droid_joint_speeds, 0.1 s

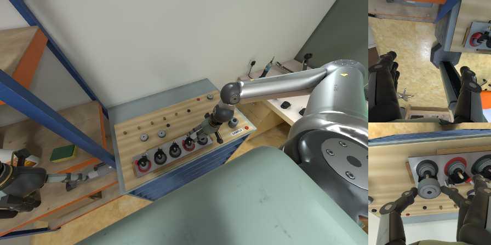R joints 89 72 -108 138 -68 -26 61, 385 -285 970, 25 5 -97, -1 100 5, 45, tips 0 -33 145, 23 88 139, 0 30 146, -23 89 139. L joints 137 68 -129 141 -81 15 -111, 348 313 1105, 0 0 -100, 0 -100 0, 126, tips 0 76 145, 23 -74 147, 0 -74 147, -23 -74 147. Torso joints 835. Base. Camera 120 -32 1551, 52 -25 -81, -43 -90 0

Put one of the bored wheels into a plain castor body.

[-0.17, -0.02, -0.07, -0.07, 0.17, -0.27, -0.04, 0.76, 0.000, 0.000, 0.000, 0.000, 0.000, 0.000, 0.000, 0.000, 0.000, 0.000, 0.000, 0.000, 0.00, 0.00, 0.00, 0.00, 0.00, 0.00, 0.00, 0.00, 0.000, 0.000, 0.000, 0.000, 0.000, 0.000, 0.000, 0.000, 0.000, 0.000, 0.000, 0.000, -0.001, 0.000, 0.000, 0.00]
